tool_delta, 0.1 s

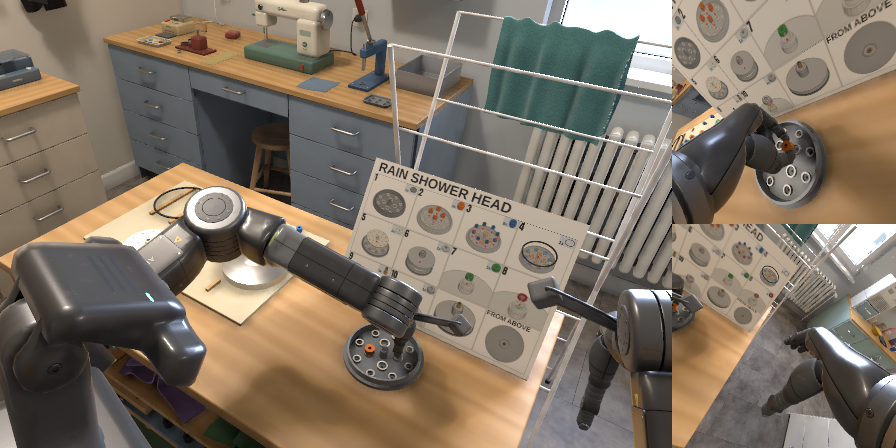R 331 494 372, 0 100 0, 55 0 84, 96, tips 15 -12 123, 21 106 124, 4 106 125, -13 107 122, -28 104 102. L 141 706 608, 0 100 1, -28 1 -96, 6, tips 15 -31 125, 16 -61 126, 7 -44 69, -10 -41 61, -21 -40 56. Base. Camera 748, 2 58 81, 100 -3 0

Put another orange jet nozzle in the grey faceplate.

R500500500500500500500 L500500500500500500494t500495499i500505498m500500500r500500500l500500500 B500500500
